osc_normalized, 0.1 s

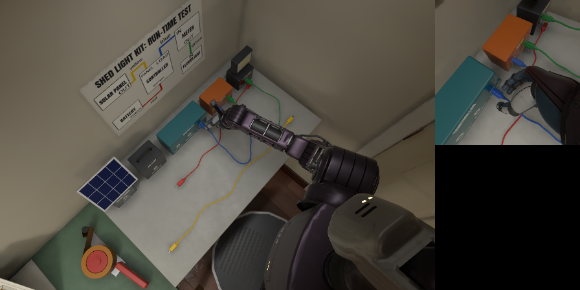R 434 -337 72, 57 44 -69, -6 -82 -57, 24, tips 12 21 104, 20 57 106, 5 58 105, -8 34 55, -18 32 49. Base. Camera 227 45 1075, 14 -30 -94, -91 -41 0

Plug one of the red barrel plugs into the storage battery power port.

[-0.014, 0.053, 0.008, -0.058, -0.050, 0.080, 0.35, 0.000, 0.000, 0.000, 0.000, 0.000, 0.000, 0.000, 0.000, 0.000, 0.000, 0.000, 0.000, 0.000, 0.000, 0.000, 0.000, 0.000, 0.000]
